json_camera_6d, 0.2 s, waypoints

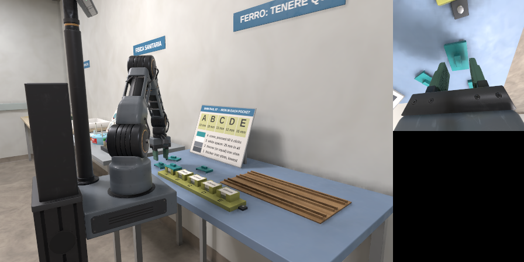R -182 132 1303, 2 99 17, -83 11 -55, 44. Base. Camera 395, -2 -99 -17
{"arm": {"position": [-0.182, 0.132, 1.303], "rotation": [0.560, 0.131, -0.818, -0.828, 0.108, -0.550], "gripper": 0.044}, "base": [0.000, 0.000, 0.000]}

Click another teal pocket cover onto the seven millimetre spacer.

{"arm": {"position": [-0.183, 0.137, 1.304], "rotation": [0.561, 0.136, -0.817, -0.828, 0.110, -0.550], "gripper": 0.044}, "base": [0.000, 0.000, -0.001]}
